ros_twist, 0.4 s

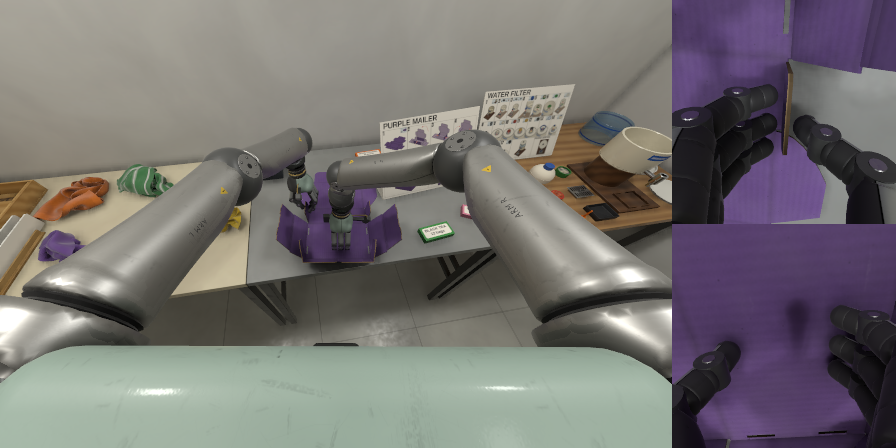R 548 -15 840, -1 0 -100, -100 -1 1, 66, tips 0 -42 145, 23 41 147, 0 42 147, -23 41 147. L 664 115 878, -13 -10 -99, 0 99 -10, 11, tips 0 16 145, 23 -14 147, 0 -13 147, -23 -14 147. Base. Head 0 56. Camera 122 0 1552, 56 0 -83, 0 -100 0

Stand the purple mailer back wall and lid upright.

right_twist: {linear: {x: 0.000, y: 0.000, z: 0.000}, angular: {x: 0.00, y: 0.00, z: 0.00}}
right_gripper: {position: 0.064}
right_thumb: {thumb_x: 0.000, thumb_y: 0.000, thumb_z: 0.000}
right_index: {index_x: 0.000, index_y: 0.000, index_z: 0.000}
right_middle: {middle_x: 0.000, middle_y: 0.000, middle_z: 0.000}
right_ring: {ring_x: 0.000, ring_y: 0.000, ring_z: 0.000}
left_twist: {linear: {x: 0.002, y: 0.003, z: -0.002}, angular: {x: 0.00, y: 0.00, z: 0.00}}
left_gripper: {position: 0.000}
left_thumb: {thumb_x: 0.000, thumb_y: -0.010, thumb_z: 0.000}
left_index: {index_x: 0.000, index_y: 0.014, index_z: 0.000}
left_middle: {middle_x: 0.000, middle_y: 0.014, middle_z: 0.000}
left_ring: {ring_x: 0.000, ring_y: 0.017, ring_z: 0.000}
cmd_vel: {linear: {x: 0.000, y: 0.000}, angular: {z: 0.000}}
head: {pan: 0.00, tilt: 0.00}
